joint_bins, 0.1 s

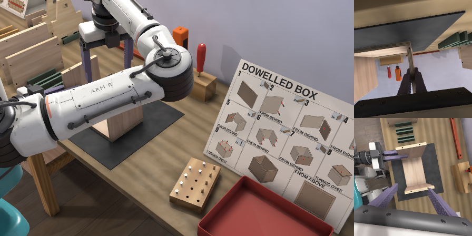R joints 103 40 -85 105 102 -88 4, 451 -116 230, 9 18 -98, 89 -46 0, 104. L joints 65 27 -119 124 -29 -98 -71, 470 60 93, 97 -14 -18, 14 99 0, 12. Torso joints 408. Base. Camera -192 -743 812, 65 40 -65, 54 -84 1

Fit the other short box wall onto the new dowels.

128 128 128 128 128 128 128 207 127 128 128 127 127 128 128 0 128 128 128 128
